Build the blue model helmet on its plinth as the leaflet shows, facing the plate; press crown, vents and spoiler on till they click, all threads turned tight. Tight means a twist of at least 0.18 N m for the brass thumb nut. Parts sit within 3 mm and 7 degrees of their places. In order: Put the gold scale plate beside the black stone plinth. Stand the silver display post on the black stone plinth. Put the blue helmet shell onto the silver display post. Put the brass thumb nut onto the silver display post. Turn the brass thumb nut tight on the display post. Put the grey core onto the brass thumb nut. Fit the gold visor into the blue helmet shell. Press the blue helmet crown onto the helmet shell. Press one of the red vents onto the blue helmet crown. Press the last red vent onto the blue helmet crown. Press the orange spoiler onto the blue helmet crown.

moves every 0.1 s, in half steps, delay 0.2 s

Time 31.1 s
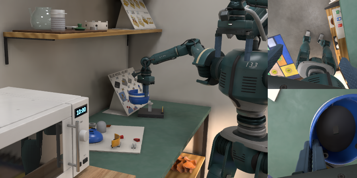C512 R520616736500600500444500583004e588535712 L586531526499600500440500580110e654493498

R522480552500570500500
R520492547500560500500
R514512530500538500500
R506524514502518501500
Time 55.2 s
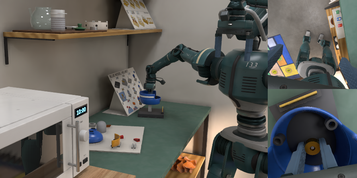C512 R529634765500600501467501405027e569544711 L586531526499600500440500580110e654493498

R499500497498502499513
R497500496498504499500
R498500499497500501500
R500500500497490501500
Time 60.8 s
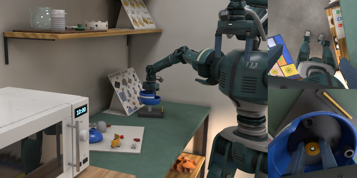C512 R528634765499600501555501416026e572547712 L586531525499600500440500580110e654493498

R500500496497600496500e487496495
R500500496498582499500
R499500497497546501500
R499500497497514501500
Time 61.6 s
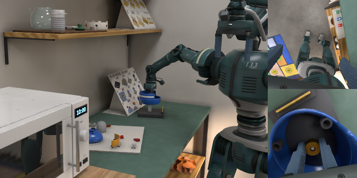C512 R529634765500600501465501406026e569545711 L586531526499600500440500580110e654493498

hold
R502500501499492502500
R502500501499464502500
R502500501500436500500
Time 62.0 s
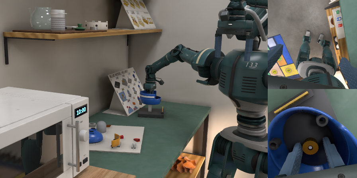C512 R528634765500600500464500407040e569546711 L586531525499600500440500580110e654493498

R500500500502414501500
R500500500502398501500
R500500500500394500500e513514505
R502500501500394500500
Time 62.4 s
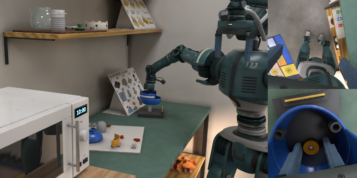C512 R528634765500600500517500401040e571546712 L586531525499600500440500580110e654493498

R502500501499394502500
R500500500499392502500
R500500500502394501500
R500500500502394501500
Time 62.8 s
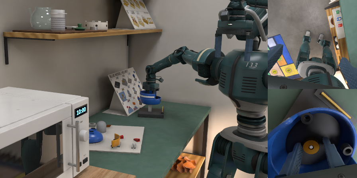C512 R529634765500600500584500445040e573549713 L586531525499600500440500580110e654493498

R500500500500394500500e510514503
R500500500500392500500
R502500501499392502500
R502500501499394502500
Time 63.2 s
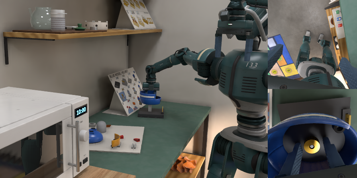C512 R528634765500600500597500523040e575551713 L586531525499600500440500580110e654492498

R500500500502394501500
R500500500502392501500
R500500500499392502500
R500500500499394502500e508514502
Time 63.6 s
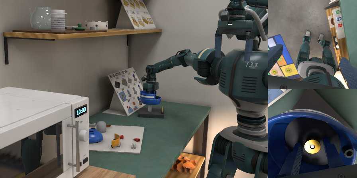C512 R529634765500600501549499587040e577553713 L586531525499600500440500580110e654493498

R500500500500396500500
R500500500500394500500
R500500500500394500500
R502500501499394502500
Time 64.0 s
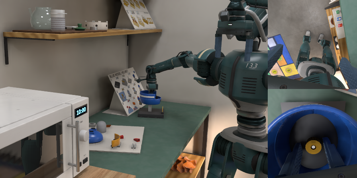C512 R528634765500600500470500595040e578555714 L586531525499600500440500580110e654493498

R502500501499394502500
R500500500500396500500
R498500499500408500500e503512499
R498500499500424500500
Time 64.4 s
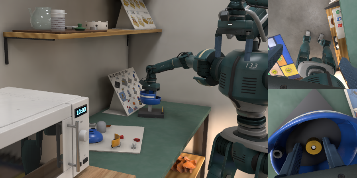C512 R529634765500600500410500543040e578556714 L586531525499600500440500580110e654493498

R500502500500456500500
hold
R500500500
hold
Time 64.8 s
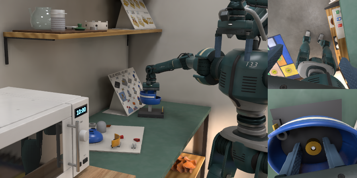C512 R528634765500600500400500498040e579557714 L586531525499600500440500580110e654492498

R500500500500502500460
R500500500500504500500
R500500500500510500500
R500500500500538500500
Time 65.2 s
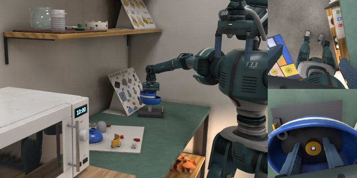C512 R528634765500600500400500499031e579557714 L586531525499600500440500580110e654492498

R500500500500570500500
R500500500500594500500
R502500501501608498500
R502500501501612498500
